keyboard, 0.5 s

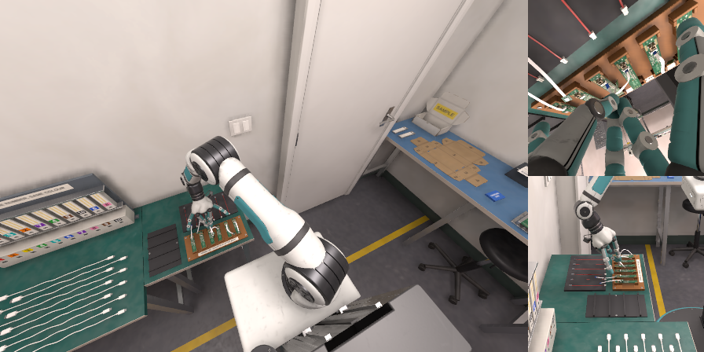R -267 854 389, 22 85 -48, 37 -53 -76, 0, tips 0 -7 149, 98 -32 141, 6 3 150, -6 4 150, -97 -31 140. Base. Camera 1731, 0 77 63, 100 0 0

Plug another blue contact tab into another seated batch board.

> a3 f4 s4
